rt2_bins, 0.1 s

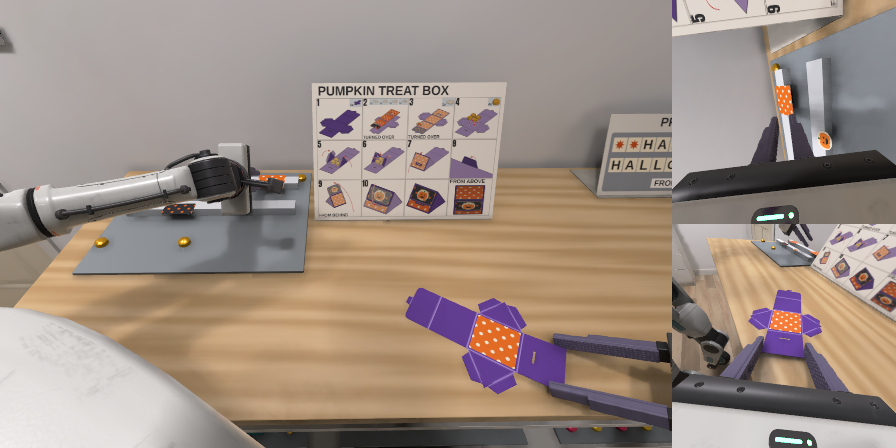R 491 -148 18, -1 85 -53, 100 1 0, 75. L 558 520 77, 69 44 -58, -49 -31 -82, 20. Base. Head 31 43. Camera 141 43 499, 63 38 -68, 52 -86 0

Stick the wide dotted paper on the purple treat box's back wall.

0 128 128 128 128 128 128 115 131 131 120 128 128 128 215 128 128 128 128 128
